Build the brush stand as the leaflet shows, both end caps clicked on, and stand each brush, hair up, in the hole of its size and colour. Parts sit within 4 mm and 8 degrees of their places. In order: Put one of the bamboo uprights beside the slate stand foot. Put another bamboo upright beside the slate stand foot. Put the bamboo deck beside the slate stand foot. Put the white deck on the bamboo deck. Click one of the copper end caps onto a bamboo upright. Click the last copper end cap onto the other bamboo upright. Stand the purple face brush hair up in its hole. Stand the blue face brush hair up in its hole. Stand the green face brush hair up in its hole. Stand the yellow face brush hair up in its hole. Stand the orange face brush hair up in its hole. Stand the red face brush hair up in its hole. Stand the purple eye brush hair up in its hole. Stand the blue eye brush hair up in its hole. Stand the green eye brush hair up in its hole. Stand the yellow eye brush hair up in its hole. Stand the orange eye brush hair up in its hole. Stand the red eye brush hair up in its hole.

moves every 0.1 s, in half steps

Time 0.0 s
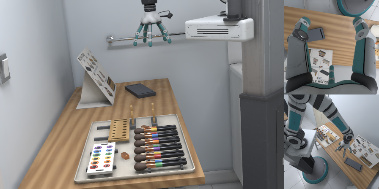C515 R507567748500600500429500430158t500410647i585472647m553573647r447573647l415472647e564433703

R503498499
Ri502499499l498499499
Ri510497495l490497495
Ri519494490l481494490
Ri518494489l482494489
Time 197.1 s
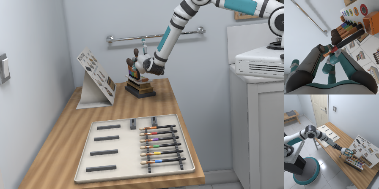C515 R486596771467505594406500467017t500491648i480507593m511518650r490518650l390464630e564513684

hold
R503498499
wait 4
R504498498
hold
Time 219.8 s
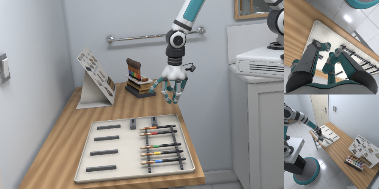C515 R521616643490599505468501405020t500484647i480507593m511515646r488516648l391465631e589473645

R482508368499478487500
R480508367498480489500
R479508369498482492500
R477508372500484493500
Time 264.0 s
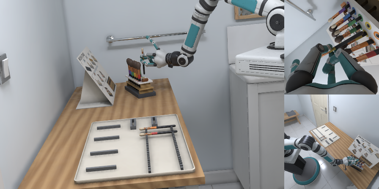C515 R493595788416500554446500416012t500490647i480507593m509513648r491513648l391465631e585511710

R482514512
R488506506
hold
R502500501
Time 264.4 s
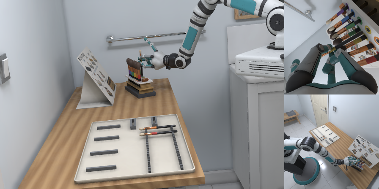C515 R491597790416500554446500416012t500490647i480507593m509513648r491513648l391465631e584515711

hold
hold
hold
hold
hold
R502496497
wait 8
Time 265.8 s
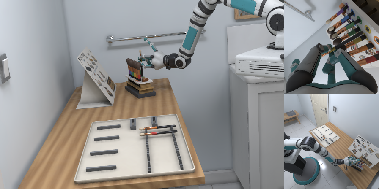C515 R491597789416500554446500416012t500490647i480507593m509513648r491513648l391465631e584514711

R503502499
R503508499499500497500
R503514499
R503520499
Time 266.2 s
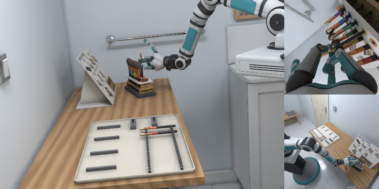C515 R491600789416501554446501416012t500490647i480507593m509513648r491513648l391465631e583515711

R504528501
R503534499499500497500
R503534499496500492500
R503534499490500483500
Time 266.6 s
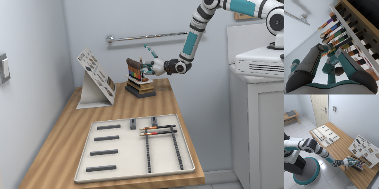C515 R491608789416506554446501416012t500490647i480507593m509513648r491513648l391465631e582520712

R502530501480500472500
R499524502476500464500
R500518500479500466500
R502512501484500474500
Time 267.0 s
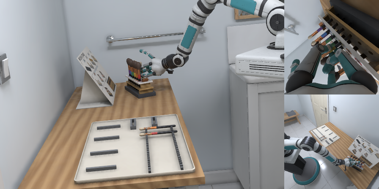C515 R491614790421533551446501416011t500490647i480507593m509513648r491513648l391465631e583514711

R503506499490500486500
hold
hold
hold
Rt500498500m502501500r499501500
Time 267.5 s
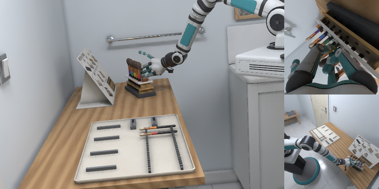C515 R491615790422537550446501416011t500490647i480507593m509513648r491513648l391465631e584513710

hold
Rt500498500m502500500
Rt500498500m501501500r499501500
Rt500498500m501502500r499501500
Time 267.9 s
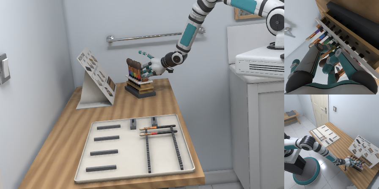C515 R491615790422537550446501416016t500487647i480507593m511514648r490514648l391465631e584513710

Rt500498500r499501500
Rt500498500r499501500
Rt500498500m501501500r499501500
hold
Rt500498500m500501500
hold
Rt500499499m500500499r500500499
Rt500500499
R508496496m500499499
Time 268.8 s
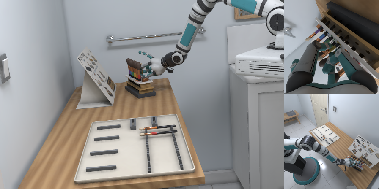C515 R491615790422537550446501416020t500484646i480507593m512516647r489515647l391465631e584513710

R516492491m499499499
R526486479498502499500
R535480466496502495500
R543470445494500491500
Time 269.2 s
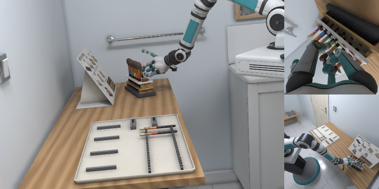C515 R497612784424540550445501416020t500484646i480507593m511515647r489515647l391465631e586506708

R547464425490500486500
R546458405486500481500
R542456393484500477500
R539460384484498474500
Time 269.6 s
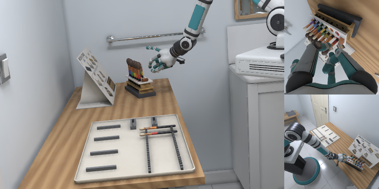C515 R506604763430555546445501416020t500484646i480507593m511515646r489515647l391465631e591488696

R534466377482496473500
R528470376484494474500
R523476375485494475500
R518484372487490474500
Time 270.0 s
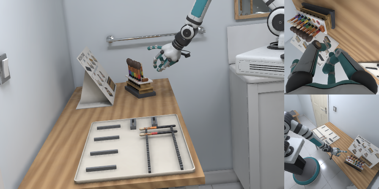C515 R512599737441572537449502414020t500484646i480507593m511515646r489515647l391465631e599473680

R512488370487488474500
R508494369485486475500
R502502367485484475500
R496510368487482474500
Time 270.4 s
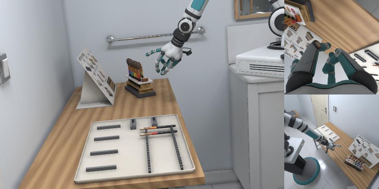C515 R514599709452584524459502409020t500484646i480507593m511515646r489515647l391465631e603467668

R490514367489482473500
R486520366489480473500
R484524368489480473500
R480530370489480473500
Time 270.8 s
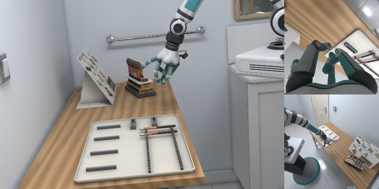C515 R512603685465593514470503405020t500484646i480507593m511515646r489515647l391465631e599468659

R475532374491478474500
R473536377493478475500
R470538377494480477500
R468542381493482478500
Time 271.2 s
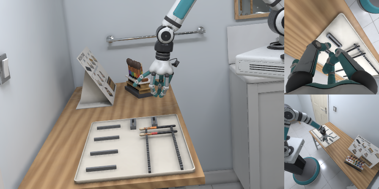C515 R506612654484599505487503401020t500484646i480507593m511515646r489515647l391465631e587474651

R467546382495482479500
R468548391495482482500
R469550404496486485500
R476546425496490488500
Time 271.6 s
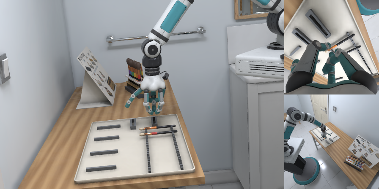C515 R500623632497600501499501400020t500484646i480507593m511515646r489515647l391465631e574486642

R485540448498492492500
R492530473
R498520489498498499500
hold
